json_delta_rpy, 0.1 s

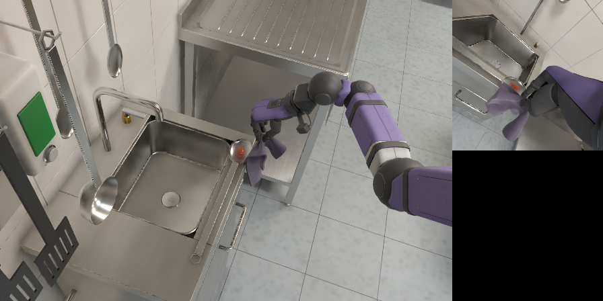R 449 -343 977, 0 1 -100, 99 16 0, 0, tips 15 38 122, 21 53 121, 3 51 124, -12 48 120, -28 50 106. Base. Camera 249 362 1819, 24 -57 -78, -88 -48 8

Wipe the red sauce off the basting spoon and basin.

{}
